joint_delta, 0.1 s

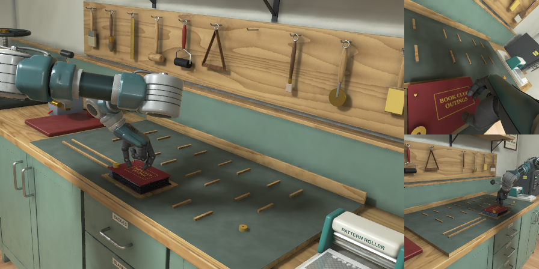R joints 75 72 -99 128 45 -103 136, 399 -332 93, 1 -2 -100, 25 -97 2, 35, tips 15 22 125, 24 72 125, 6 72 126, -10 41 66, -22 39 59. Torso joints 710. Base. Camera -762 -842 612, 92 24 -31, 28 -96 6

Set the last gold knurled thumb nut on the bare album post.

R480653484525408648342501t500500500i500500500m500500500r500500500l500500500 B500500500
